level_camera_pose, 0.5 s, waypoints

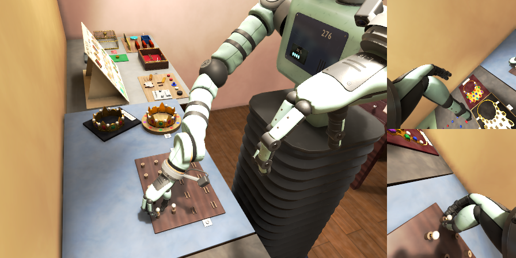R -61 617 439, 0 100 0, -85 0 -53, 11, tips 13 27 105, 20 50 106, 6 52 105. L 128 189 218, 0 100 0, 94 0 35, 81, tips 13 10 103, 18 -89 104, 3 -90 105. Base. Camera 651, 3 61 79, 100 -6 0
R485654360500600500415500447011t500500500i500500500m500500500 L532547304500600500594500535081t500500500i500500500m500500500 B500500500

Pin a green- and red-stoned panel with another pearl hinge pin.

R485654360500600500415500447003t500504500i500495500m500495500
